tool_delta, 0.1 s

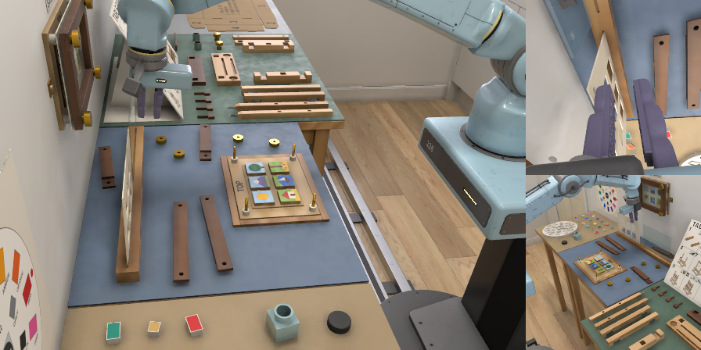R -186 447 845, -10 100 -2, 98 10 16, 16. Base. Camera 640, 3 56 83, 100 -6 0

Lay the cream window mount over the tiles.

R500500500500500500500 B500548500
